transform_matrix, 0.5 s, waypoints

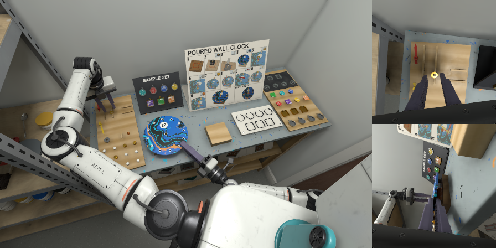R 336 309 43, 39 92 0, 0 0 -100, 6. L 375 707 65, 5 6 -100, 78 -62 0, 33. Base. Camera 23 207 744, 51 16 -85, 36 -93 4
right matrix: 0.921 0.002 0.389 0.336 -0.389 0.001 0.921 0.309 0.002 -1.000 0.002 0.043; gripper: 0.006
left matrix: 0.622 0.782 0.050 0.375 0.779 -0.624 0.064 0.707 0.081 -0.001 -0.997 0.065; gripper: 0.033
base: 0.000 0.000 0.000

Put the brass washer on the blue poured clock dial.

right matrix: 0.921 0.003 0.390 0.336 -0.390 0.001 0.921 0.309 0.002 -1.000 0.002 0.042; gripper: 0.000
left matrix: 0.623 0.782 0.027 0.376 0.781 -0.624 0.026 0.707 0.037 0.005 -0.999 0.050
